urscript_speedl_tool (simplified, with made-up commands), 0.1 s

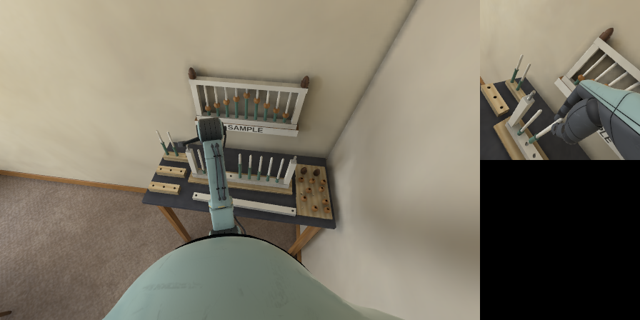R -136 636 560, -2 100 6, -21 -7 98, 0, tips 20 41 149, 22 65 151, 8 54 76, -13 52 68. Base. Head -9 53. Camera 1687, 0 79 61, 100 0 0

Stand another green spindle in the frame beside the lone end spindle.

speedl(in_tool([0.001, -0.005, 0.016, 0.00, 0.00, 0.00]), a=5)
rq_move(255)
set_thumb([0.000, 0.000, 0.000])
set_index([0.000, 0.000, 0.000])
set_middle([0.000, 0.000, 0.000])
set_ring([0.000, 0.000, 0.000])
set_base([0.000, 0.000, 0.00])
set_head([0.00, 0.00])
